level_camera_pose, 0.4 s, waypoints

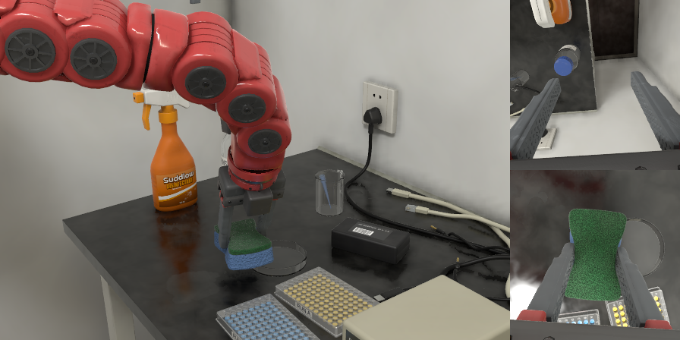R -33 437 817, -14 89 43, 95 0 31, 45. L -135 139 1189, 0 100 0, -55 0 84, 80. Camera 501, -1 38 93, 100 4 0
R492609454486589543595500531045 L466535547500600500445500584080

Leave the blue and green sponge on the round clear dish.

R504614461505587549599500488043
